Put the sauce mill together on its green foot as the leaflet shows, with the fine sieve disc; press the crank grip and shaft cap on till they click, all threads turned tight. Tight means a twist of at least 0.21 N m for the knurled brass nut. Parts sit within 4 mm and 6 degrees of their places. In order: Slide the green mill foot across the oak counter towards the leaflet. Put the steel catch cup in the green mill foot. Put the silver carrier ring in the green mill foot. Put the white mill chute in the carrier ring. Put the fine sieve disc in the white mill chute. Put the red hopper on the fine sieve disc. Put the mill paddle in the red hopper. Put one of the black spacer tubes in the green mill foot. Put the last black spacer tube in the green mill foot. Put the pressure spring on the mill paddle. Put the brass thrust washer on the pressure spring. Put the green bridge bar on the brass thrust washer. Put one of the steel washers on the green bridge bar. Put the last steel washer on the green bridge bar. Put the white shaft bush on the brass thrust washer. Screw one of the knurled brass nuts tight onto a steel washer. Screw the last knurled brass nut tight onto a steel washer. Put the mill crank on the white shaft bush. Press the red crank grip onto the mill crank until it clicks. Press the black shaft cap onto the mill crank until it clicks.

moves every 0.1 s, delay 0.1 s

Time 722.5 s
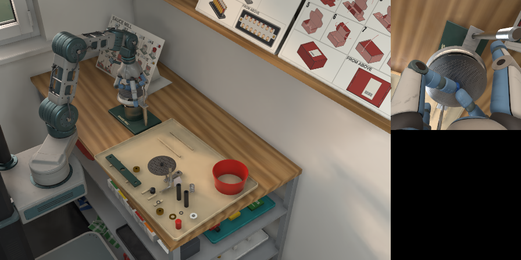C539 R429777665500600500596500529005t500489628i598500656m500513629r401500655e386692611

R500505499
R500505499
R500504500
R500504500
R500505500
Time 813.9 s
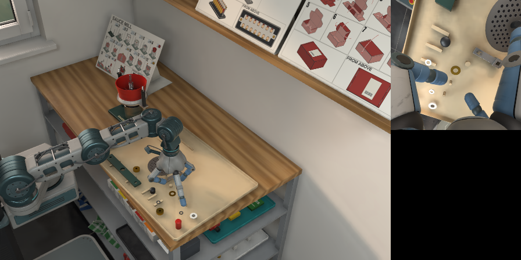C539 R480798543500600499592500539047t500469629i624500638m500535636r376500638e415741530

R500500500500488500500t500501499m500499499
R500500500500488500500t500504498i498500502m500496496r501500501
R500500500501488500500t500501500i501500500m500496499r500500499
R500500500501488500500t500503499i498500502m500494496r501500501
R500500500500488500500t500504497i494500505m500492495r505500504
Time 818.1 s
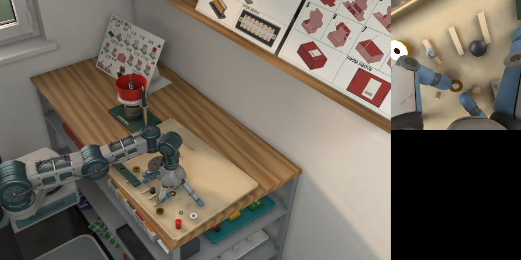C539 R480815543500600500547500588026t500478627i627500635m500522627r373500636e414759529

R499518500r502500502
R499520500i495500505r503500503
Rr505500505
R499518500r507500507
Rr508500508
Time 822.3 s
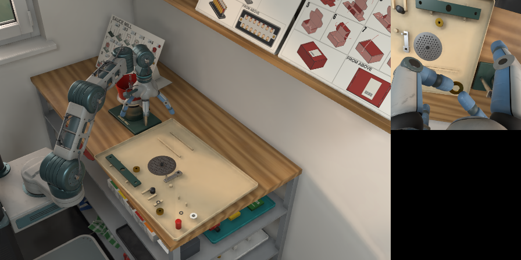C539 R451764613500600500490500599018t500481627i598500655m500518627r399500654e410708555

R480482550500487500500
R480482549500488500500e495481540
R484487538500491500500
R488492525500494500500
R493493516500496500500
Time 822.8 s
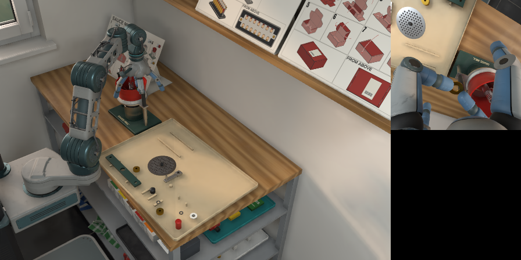C539 R442755636499600500470500596018t500481627i597500656m500518627r403500655e410700573

R494494516500496499500
R493495518500496499500e483492518
R493495517500496499500e478493521
R493494517500496500500e475495523
R491495517500496500500e479498522
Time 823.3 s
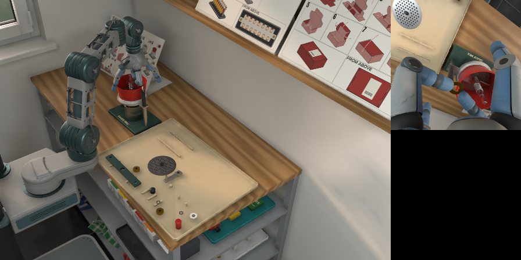C539 R438752645500600500463500593018t500481627i597500656m500518627r403500655e403696583

R491495517500496499500e488501518
R493494517500496499500e496502516
R494494517500496500500
R491495523500494500500
R486497534500491500500
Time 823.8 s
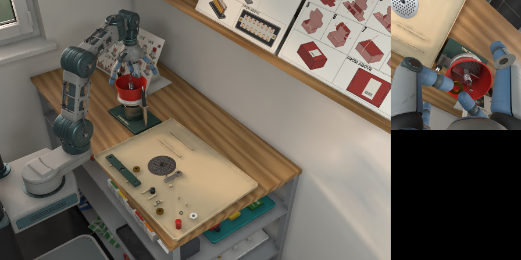C539 R434748654500600500456500590018t500481627i597500656m500518627r403500655e397696593

R486503536500491500500
R490514523
R497520507
R501518499e503499494
R501512499e506499493
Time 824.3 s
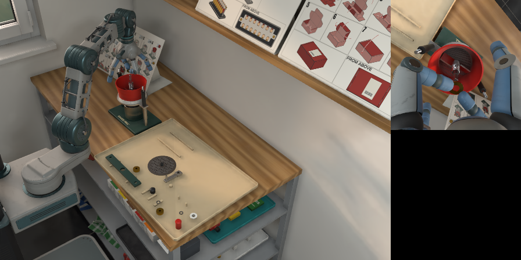C539 R429754665500600499448501585018t500481627i597500656m500518627r403500655e397700603

R500506499e504499496
Re501500498
hold
hold
R501502501e496499502
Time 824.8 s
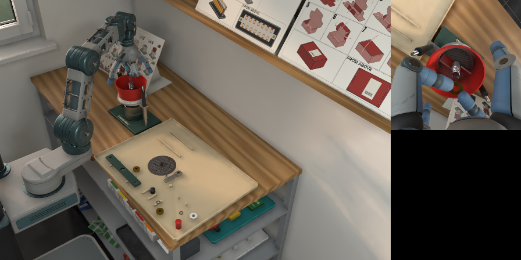C539 R429756665500600500448500585018t500481627i597500656m500518627r403500655e399700601

R500505499e494498503
R498506499e498499501
R500504499e504501498
R501506499e510502496
R500508500e511503495
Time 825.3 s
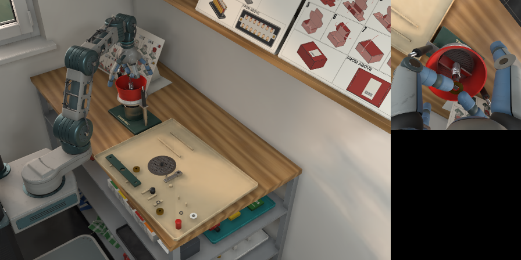C539 R430758665500600500448500585018t500481627i597500656m500518627r403500655e398700601

R500510500e509503495
R500511500e508503496
R500512500e505501497
R500513499e503500498
R500511500
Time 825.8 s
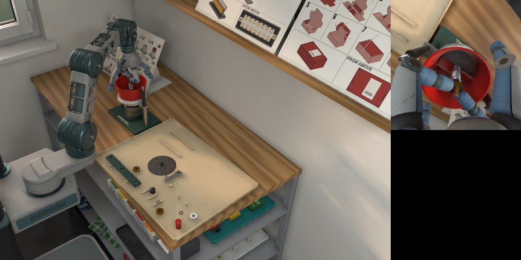C539 R429764665500600499448500585018t500481627i597500656m500518627r403500655e402701599

R500508500
R500504500
hold
hold
Rm500497498
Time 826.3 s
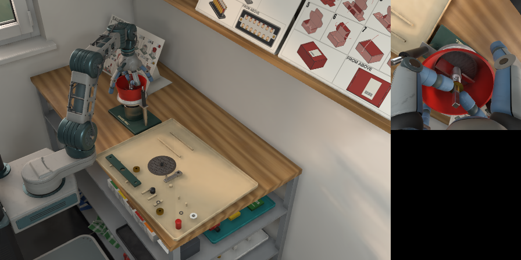C539 R429767665500600500448500585018t500481627i597500656m500518627r403500655e403701598

Rt500501499m500499499
Rt500499500m500501500
Rt500496500m500503500
hold
Ri510500495m500503500r490500495
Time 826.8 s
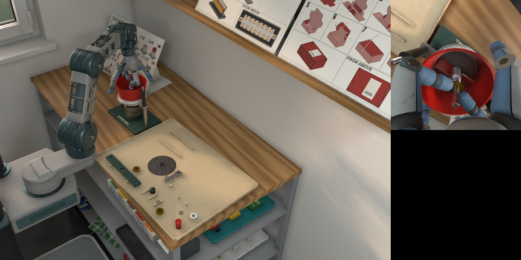C539 R429767665500600500448500585021t500479627i597500656m500520627r403500655e403701598

Ri518500490r485500492
Ri516500491r481500489
Ri517500488r483500488
Ri511500491r487500490
Ri509500493r492500493
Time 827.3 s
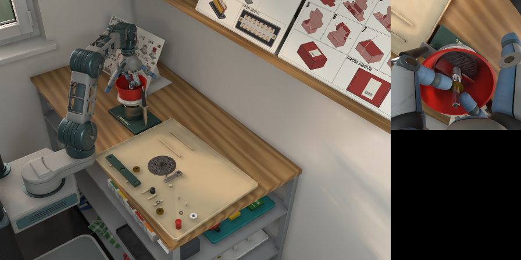C539 R429767665500600500448500585025t500478627i616500644m500522627r383500644e403701598

R500499500i505500496
R500493500r498500498
R500487500i502500499
R500484500r499500499
R500484500
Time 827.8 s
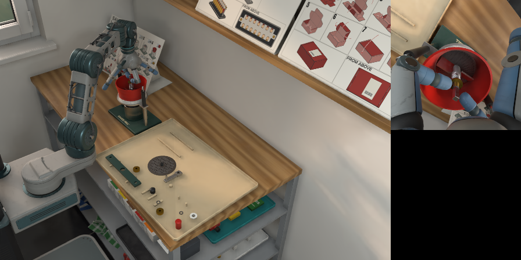C539 R429764665500600500448500585025t500478627i624500639m500522627r377500639e402701598

R501485500e493498506
R501487500e482496513
R499489501e476496515
R498490502e485497509
R499493498e495498502
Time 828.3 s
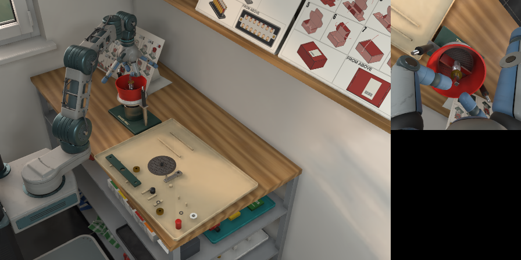C539 R429755666500600500448500585025t500478627i624500638m500522627r376500638e397700602

R501493496e497499500
R500490498e496500503
R498487501e497500504
R500486500e500501504
R501491499
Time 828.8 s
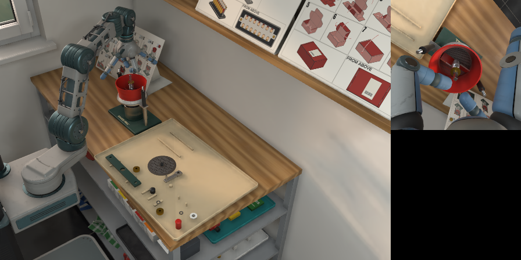C539 R429750665500600500448500585025t500478627i624500638m500522627r376500638e394699604

hold
hold
hold
Rt500500501m500501501
Rt500492512i495500504m500509512r505500504
Rt500472527i485500511m500531528r515500511
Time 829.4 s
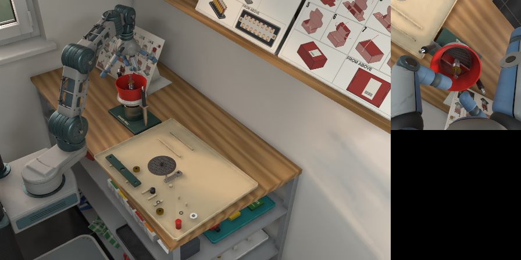C539 R429749665500600500448500585026t500477628i624500638m500522628r376500638e394699604

Rt500448530i476500517m500557531r524500517
Rt500441518i474500515m500559520r526500516
Rm500542506
Rt500480498m500522498
Rt500491498m500511498
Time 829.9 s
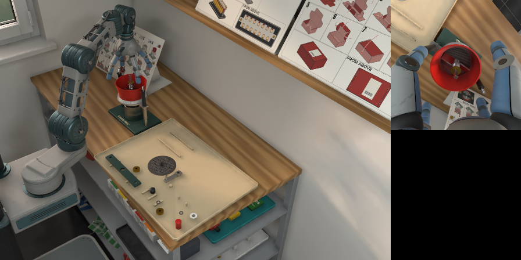C539 R429749665500600500448500585154t500412659i596500656m500585659r404500657e394699604

hold
R500496500t500505499i492500500m500494499r508500500
R500483500t500512500i487500501m500489500r513500500
R500471498500501500500t500512500i487500500
R500473489500508500500t500511500i488500500m500490499r511500500
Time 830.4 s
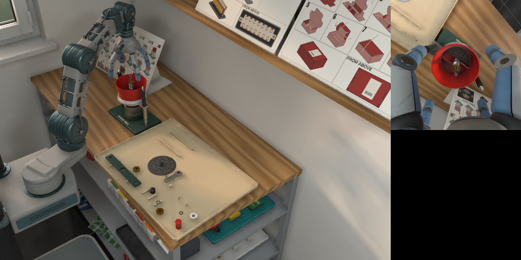C539 R429744665500600500448500585149t500416658i585500658m500584658r415500658e395700605

R499482479500514500500t500511500i489500500m500490500r511500500
R499493473499518500500t500511500i489500500m500490500r511500500
R499502473499519500500t500511500i488500500m500489500r511500500
R499509474500519500500t500511500i489500500m500489500r511500500
R499511473500519500500t500511500i489500500m500490500r511500500
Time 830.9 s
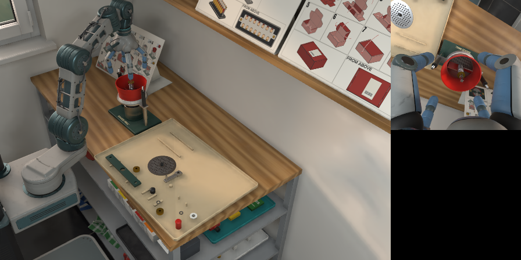C539 R429739654500600499473501596119t500432658i568500658m500570658r430500658e392697598

R499511472500519500500t500511500i488500500m500489500r511500500
R499511473499519500500t500511500i488500500m500489500r511500500
R498512473499518500500t500512500i488500500m500489500r512500500
R498512472500518500500t500512500i488500500m500489500r512500500
R499511472500519500500t500512500i488500500m500488500r512500500
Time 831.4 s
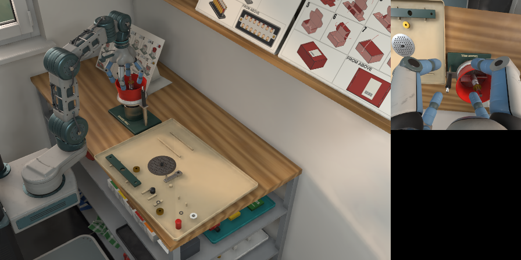C539 R428746639500600500508500600086t500450658i552500658m500554658r446500658e385693585

R499511473500519501500t500506500i495500500m500488500r511500500
R499511474499519501500t500504500i494500500m500494500r506500500
R499511473500519500500i498500499m500498499r501500499
R499511473500518500500t500505498i493500498m500495498r505500498
R499511473500518500500t500501500i498500500m500497500r502500500
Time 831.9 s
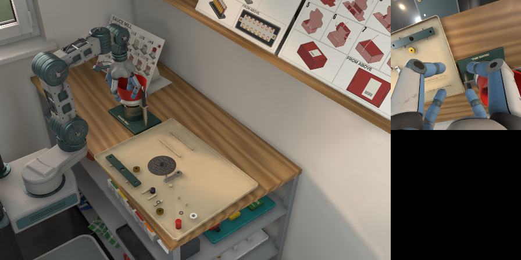C539 R428752625500600500542500591065t500459658i542500657m500543658r457500658e377693576

R499512473499519500500
R499512473499519500500t500498501e484503493
R499511473500519501500t500499500
R498512473500519501500
R499512473499519500500
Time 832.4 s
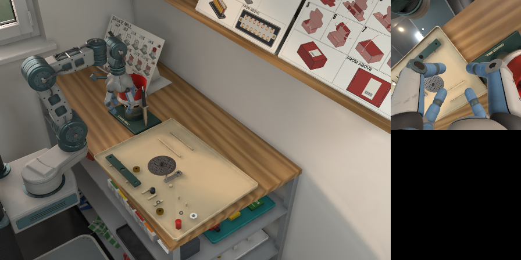C539 R427758610499600500571500571062t500460658i541500658m500541658r459500658e368695570

R499511473499519500500
R499511473500519500500
R499512473500519500500
R499512473499518500500
R499512473499518500500
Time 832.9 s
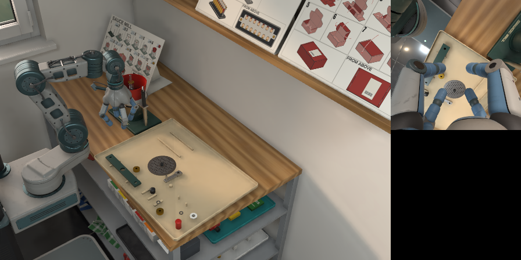C539 R426765596499600500591500542062t500460657i541500658m500541658r459500658e361698568

R499512473499519500500
R499513473500519500500
R499516473500519500500e492504510
R499521474499518500500e494502513
R498532477499517500500e500498518
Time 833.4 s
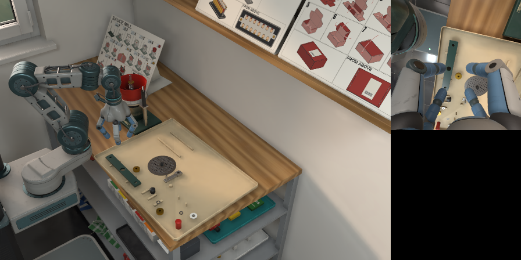C539 R426772581499600501600501508062t500460657i541500658m500541658r459500658e355701571

R499541481499514500500e507493522
R500545489500508500500e517485525
R499544496e523483522
R499534500e521487514
R499522501499499499500e514494506
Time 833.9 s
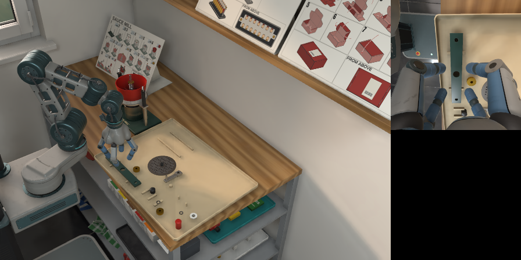C539 R425794575498600501600502491062t500459657i541500658m500541658r459500658e362696582

R500510501
hold
hold
R500501500
R500508501
